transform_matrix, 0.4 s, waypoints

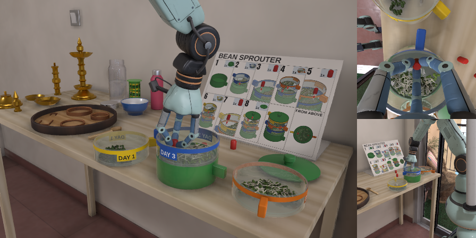R 448 -178 77, 7 22 -97, 74 -66 -9, 10, tips 0 -12 146, 12 6 146, -11 7 145. Base. Camera -176 -416 341, 90 33 -30, 35 -94 2
matrix: 0.665 0.743 0.073 0.448 0.717 -0.662 0.218 -0.178 0.211 -0.093 -0.973 0.077; gripper: 0.010; thumb: 0.000 -0.012 0.146; index: 0.012 0.006 0.146; middle: -0.011 0.007 0.145
base: 0.000 0.000 0.000

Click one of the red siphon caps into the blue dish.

matrix: 0.666 0.743 0.069 0.449 0.716 -0.662 0.221 -0.177 0.210 -0.098 -0.973 0.072; gripper: 0.026; thumb: 0.000 0.014 0.128; index: -0.021 -0.013 0.117; middle: 0.021 -0.012 0.118
